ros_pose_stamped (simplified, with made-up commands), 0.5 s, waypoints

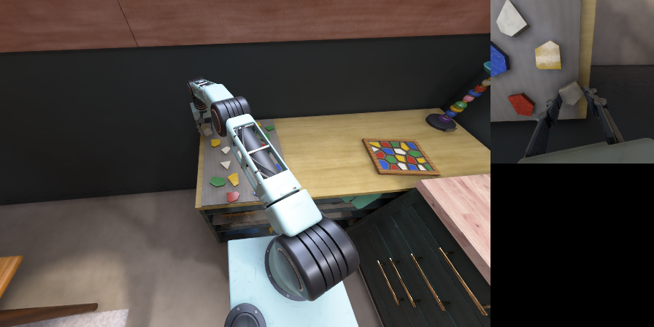R 721 269 869, 15 4 -99, -26 97 0, 52. Base. Head -6 54. Camera -7 128 1540, 58 -6 -81, -10 -100 0
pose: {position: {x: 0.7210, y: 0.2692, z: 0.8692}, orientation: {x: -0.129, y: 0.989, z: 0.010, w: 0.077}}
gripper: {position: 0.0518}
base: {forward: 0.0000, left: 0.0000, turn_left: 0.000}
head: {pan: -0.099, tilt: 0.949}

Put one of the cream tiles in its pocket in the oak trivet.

pose: {position: {x: 0.6932, y: 0.2052, z: 0.9062}, orientation: {x: -0.133, y: 0.988, z: 0.015, w: 0.078}}
gripper: {position: 0.0444}
base: {forward: 0.0000, left: -0.0001, turn_left: 0.000}
head: {pan: -0.101, tilt: 0.946}
